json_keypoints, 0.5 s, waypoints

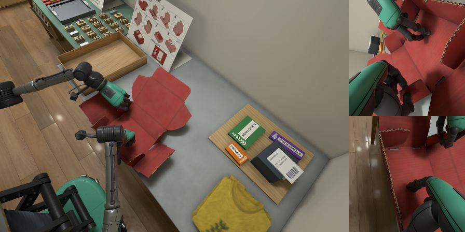R 451 -41 35, -23 -26 -94, 61 71 -35, 96, tips 15 -8 123, 24 106 124, 6 106 123, -10 41 66, -22 39 60. L 577 125 62, 45 3 -89, -6 100 0, 0, tips 17 -37 107, 19 -50 109, 6 -45 62, -10 -43 56, -22 -42 51. Base. Camera 422 -355 734, 37 37 -85, 76 -65 4
{"right": {"points": [479.0, -9.6, 148.0, 415.8, -81.7, 55.5, 486.9, 0.7, 15.4], "thumb": [15.2, -7.9, 122.7], "index": [24.2, 105.9, 124.2], "middle": [6.2, 106.5, 123.0], "ring": [-9.9, 40.7, 65.8], "little": [-21.6, 39.4, 59.6]}, "left": {"points": [523.4, 121.7, 168.9, 576.4, 134.9, 61.6, 577.6, 115.0, 61.6], "thumb": [17.2, -36.5, 106.5], "index": [19.2, -50.0, 108.7], "middle": [6.4, -44.9, 62.4], "ring": [-10.4, -43.2, 55.5], "little": [-22.1, -42.0, 50.8]}, "base": [0.0, 0.0, 0.000]}

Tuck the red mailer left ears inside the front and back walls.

{"right": {"points": [483.8, -8.8, 130.3, 415.7, -83.2, 43.2, 485.5, -3.2, -2.8], "thumb": [15.3, -10.5, 123.2], "index": [23.4, 106.0, 124.1], "middle": [4.6, 126.9, 120.0], "ring": [-10.0, 40.7, 65.4], "little": [-21.1, 39.5, 58.8]}, "left": {"points": [489.5, 117.5, 154.7, 556.1, 131.4, 55.3, 557.3, 110.9, 55.4], "thumb": [20.7, -57.1, 92.8], "index": [24.4, -30.9, 90.5], "middle": [6.4, -45.0, 62.4], "ring": [-10.2, -42.7, 55.6], "little": [-21.4, -41.0, 51.6]}, "base": [0.0, -0.1, 0.000]}
